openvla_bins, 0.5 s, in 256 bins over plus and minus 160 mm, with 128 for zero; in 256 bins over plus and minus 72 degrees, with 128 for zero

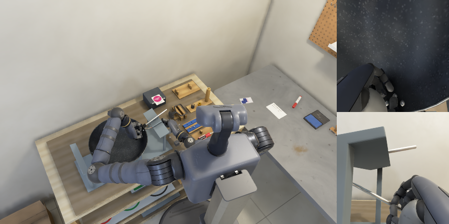R -54 87 1695, -83 5 56, -10 -99 -6, 0, tips 18 41 105, 19 56 107, 7 45 63, -11 43 56, -22 42 51. L -150 107 1584, 70 -2 71, 15 -97 -17, 3, tips 17 -34 106, 18 -60 108, 7 -43 74, -9 -40 66, -22 -40 59. Base. Camera 1478, 2 -62 -78

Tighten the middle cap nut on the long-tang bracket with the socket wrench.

129 129 129 128 128 128 0 128 128 128 128 128 128 128 128 128 128 128 128 128 128 128 128 128 128 128 128 128 11 128 128 128 128 128 128 128 128 128 128 128 128 128 128 128 128 128 128
